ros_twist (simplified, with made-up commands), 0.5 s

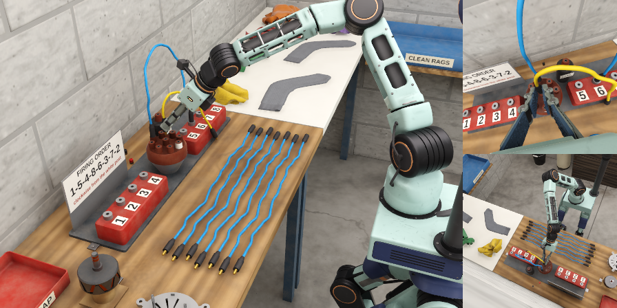R 705 -6 173, 64 1 -77, 0 -100 -1, 13. Base. Camera 52 1094 924, 32 -76 -56, -93 -38 -2

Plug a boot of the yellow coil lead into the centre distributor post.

twist: {linear: {x: 0.004, y: 0.000, z: -0.010}, angular: {x: 0.00, y: 0.00, z: 0.00}}
gripper: {position: 0.000}
cmd_vel: {linear: {x: 0.000, y: 0.000}, angular: {z: 0.000}}
